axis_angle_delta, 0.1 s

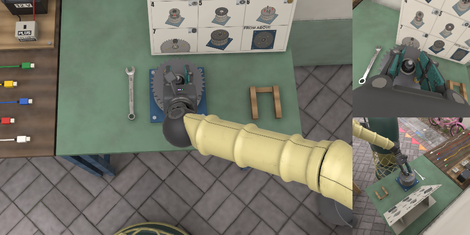R 665 91 151, 72 27 -64, 35 -94 -1, 36. Camera 310 -22 1115, 25 8 -97, 31 -95 0

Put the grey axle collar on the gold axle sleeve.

position: 0.0 0.0 0.0; gripper: 3.9
